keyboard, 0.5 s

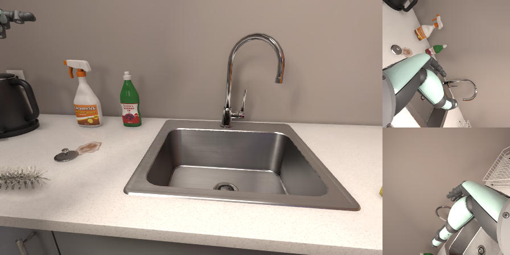R 286 -131 230, -63 3 78, 78 1 63, 96, tips 15 -12 123, 21 106 124, 4 106 125, -13 107 122. L -249 -53 343, 90 -3 43, 38 -41 -83, 42, tips 15 -8 124, 15 -86 125, 6 -44 75, -10 -40 66. Camera 1244, 0 38 93, 100 0 0

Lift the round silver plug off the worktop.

L> d20 f28 w35 k2 e6 j7
